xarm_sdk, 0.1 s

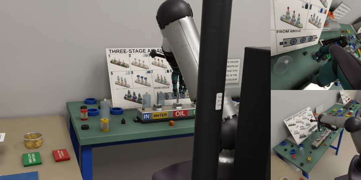R 591 -199 94, -1 0 -100, 51 -86 -1, 43, tips 15 18 124, 23 76 125, 6 76 125, -10 40 66, -21 39 60. Base. Camera -508 519 409, 88 -41 -23, -41 -91 2
arm.set_servo_cartesian([591.4, -199.2, 93.6, -179.4, 0.6, 30.4])
arm.set_gripper_position(378)
arm.move_thumb(14.6, 17.9, 124.0)
arm.move_index(23.4, 75.6, 125.1)
arm.move_middle(6.4, 75.5, 124.9)
arm.move_ring(-9.7, 39.8, 66.0)
arm.move_little(-21.2, 39.2, 59.6)
base.move(0.0, 0.0, 0.0)

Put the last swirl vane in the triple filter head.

arm.set_servo_cartesian([609.3, -268.3, 82.9, -179.9, 0.2, 43.9])
arm.set_gripper_position(384)
arm.move_thumb(14.8, 18.3, 124.0)
arm.move_index(23.4, 75.6, 125.0)
arm.move_middle(6.9, 75.7, 125.0)
arm.move_ring(-9.7, 39.6, 65.9)
arm.move_little(-21.0, 39.3, 59.7)
base.move(0.1, -0.2, 0.0)
